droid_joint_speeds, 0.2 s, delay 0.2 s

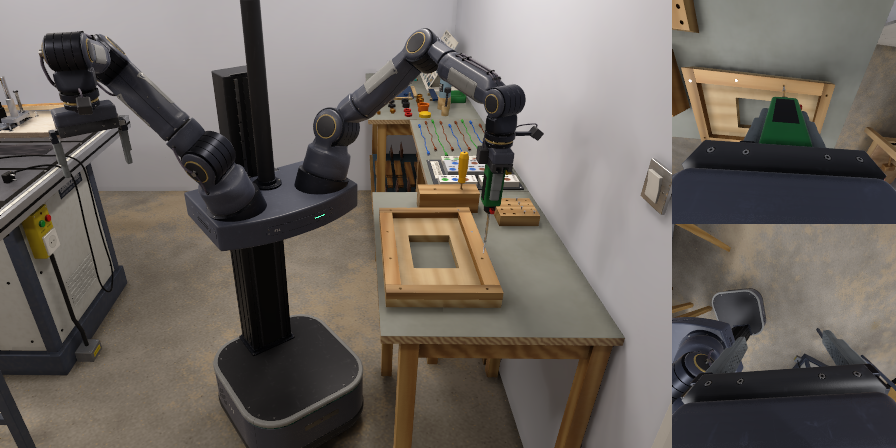R joints -30 -28 -41 91 -39 104 -20, 206 -484 401, 0 0 -100, 0 -100 0, 110. L joints 21 37 25 68 -36 80 62, 555 329 245, 0 0 -100, 82 -57 0, 42. Torso joints 587. Base. Camera 1305 -619 810, -73 47 -49, 56 83 -2

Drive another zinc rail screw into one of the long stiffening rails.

[0.00, 0.00, 0.00, 0.00, 0.00, 0.00, 0.00, 0.00, 0.02, 0.03, -0.03, 0.08, -0.01, -0.11, 0.03, 0.71, 0.000, 0.000, 0.000, 0.00]
